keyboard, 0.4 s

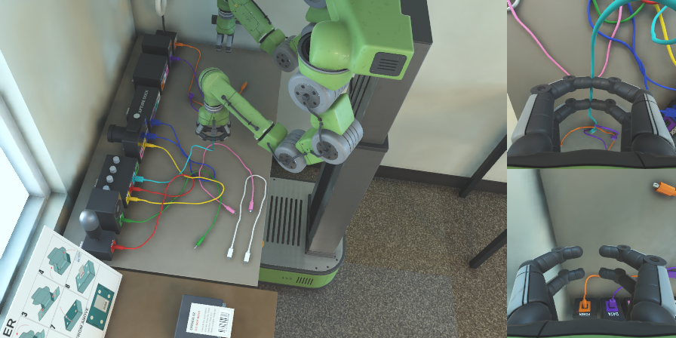R -11 1263 1421, 0 100 0, -11 0 -99, 20, tips 18 -18 131, 18 18 131, -18 18 130, -18 -18 130. L -36 1265 986, 0 100 1, -100 0 -3, 0, tips 18 6 131, 18 -6 131, -18 -8 130, -18 6 131. Base. Camera 1337, 6 82 56, 100 -8 0

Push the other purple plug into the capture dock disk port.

L> d18 r23 s59 e9
